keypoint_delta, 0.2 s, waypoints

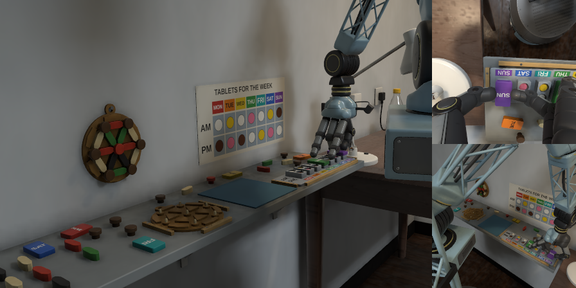R 388 305 1386, -1 100 -2, -66 -3 -75, 25, tips 0 -26 158, 30 117 164, 0 22 161, -30 116 165. Camera 340, -1 19 98, 100 4 0

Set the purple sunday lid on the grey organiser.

R499489499491499490511501512t500502499i500503497m500496498r500505496
